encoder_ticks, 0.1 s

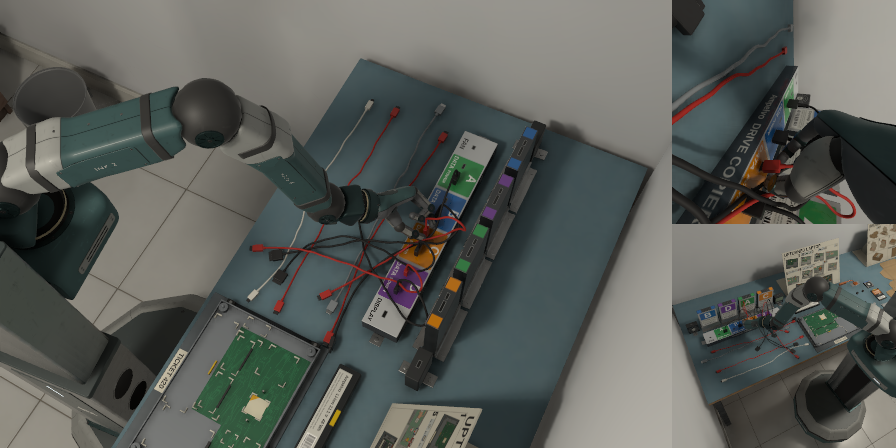R joints 59 70 92 -43 -59, 384 -579 60, -16 -73 -66, 96 -27 6, 9, tips 15 30 124, 15 64 126, 6 43 74. Torso joints 768. Base. Camera -264 -757 1431, 39 23 -89, 37 -93 -7
2718,2850,3094,1562,1373,9,15,30,124,15,64,126,6,43,74,768,0,0,2048

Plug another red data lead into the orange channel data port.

2715,2851,3095,1563,1354,10,15,30,124,14,65,125,6,44,74,768,0,0,2048
